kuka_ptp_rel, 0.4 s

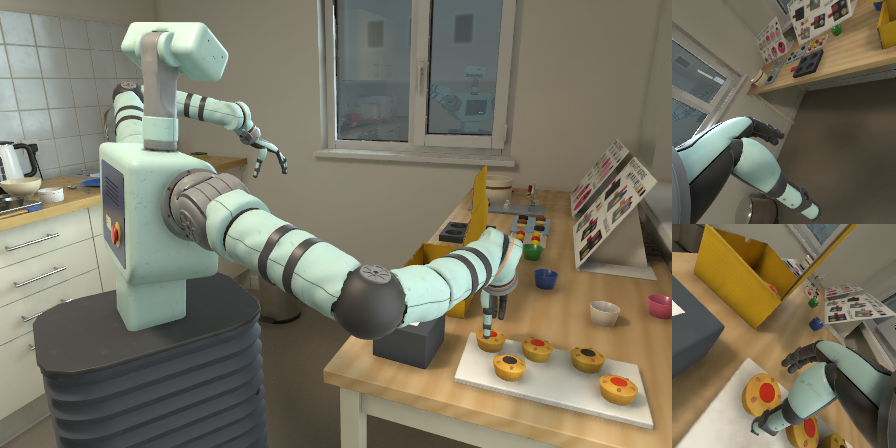R joints 24 75 -17 90 104 -63 -1, 510 -439 64, 0 0 -100, 90 43 0, 71, tips 13 -3 105, 18 81 105, 3 81 105. L joints 5 123 6 122 108 -55 60, 439 349 253, 0 0 -100, -100 0 0, 81, tips 13 10 103, 18 -89 104, 3 -90 105. Torso joints 247. Base. Camera -186 -941 515, 53 79 -29, 83 -56 -2

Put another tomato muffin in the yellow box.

R: PTP_REL {A1 -1.29, A2 -4.07, A3 -1.12, A4 -2.97, A5 -3.24, A6 2.98, A7 -3.76}
R: GRIP(43.5)
R: SET_thumb({thumb_x 0.1, thumb_y 14.3, thumb_z 0.2})
R: SET_index({index_x 0.1, index_y -14.6, index_z 0.4})
R: SET_middle({middle_x 0.0, middle_y -14.6, middle_z 0.0})
L: PTP_REL {A1 0.16, A2 -0.10, A3 -0.11, A4 0.03, A5 -0.01, A6 -0.09, A7 0.01}
